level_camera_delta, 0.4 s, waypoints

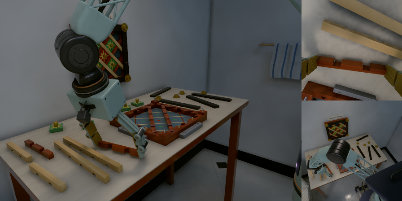R -113 339 609, 16 92 35, -89 -1 45, 161. Base. Camera 359, -1 29 96, 100 3 0

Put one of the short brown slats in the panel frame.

R501495502474497511490 B500500500
